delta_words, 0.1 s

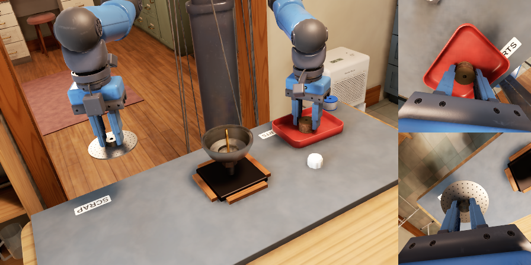R -229 386 629, 0 100 0, 100 0 3, 23. L 211 514 814, 0 100 0, -79 0 61, 40. Base. Camera 561, -7 53 84, 99 13 0

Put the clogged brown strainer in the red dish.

R right 0 tipaway 0 close 6 L right 0 tipaway 0 open 17 B500500500
